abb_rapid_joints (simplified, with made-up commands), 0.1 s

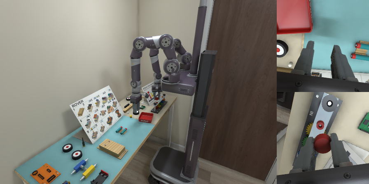R joints -42 43 31 119 -2 -13 101, 242 -25 118, 0 0 -100, 85 53 0, 30. L joints 21 16 66 97 -20 0 -2, 287 277 130, 0 0 -100, 1 100 0, 34. Torso joints 863. Base. Camera -215 1115 684, 46 -80 -38, -87 -49 -1
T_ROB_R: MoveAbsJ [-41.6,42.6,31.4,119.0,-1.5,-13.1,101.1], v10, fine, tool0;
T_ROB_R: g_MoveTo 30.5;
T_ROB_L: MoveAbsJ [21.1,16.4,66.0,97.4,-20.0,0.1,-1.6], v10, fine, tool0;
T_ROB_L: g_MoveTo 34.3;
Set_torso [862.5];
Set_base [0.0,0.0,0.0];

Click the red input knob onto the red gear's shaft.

T_ROB_R: MoveAbsJ [-41.7,42.6,31.4,119.0,-0.8,-13.0,100.4], v10, fine, tool0;
T_ROB_R: g_MoveTo 0.0;
T_ROB_L: MoveAbsJ [21.1,16.5,65.9,97.5,-20.0,0.0,-1.6], v10, fine, tool0;
